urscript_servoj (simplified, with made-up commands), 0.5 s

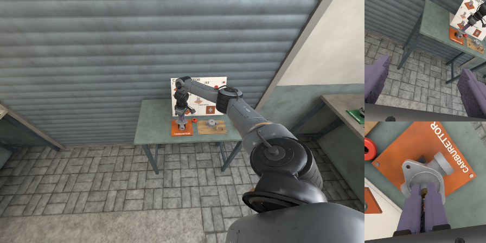R joints 47 61 -50 49 -77 -15 71, 451 -623 114, 0 0 -100, 3 100 0, 8. L joints 75 65 -53 97 -66 33 -100, 546 244 499, 24 -82 -53, -85 -44 30, 94. Torso joints 615. Base. Head -65 52. Camera 191 -68 862, 26 -56 -79, -91 -42 0
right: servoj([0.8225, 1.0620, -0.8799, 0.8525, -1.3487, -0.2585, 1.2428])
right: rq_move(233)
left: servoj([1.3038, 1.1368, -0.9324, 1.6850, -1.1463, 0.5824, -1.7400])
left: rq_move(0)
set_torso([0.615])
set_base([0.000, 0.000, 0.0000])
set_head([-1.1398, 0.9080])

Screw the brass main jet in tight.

right: servoj([0.7861, 1.0476, -0.7928, 0.8423, -1.3679, -0.3100, 1.7513])
right: rq_move(238)
set_base([0.000, 0.000, 0.0004])
set_head([-1.1378, 0.9082])
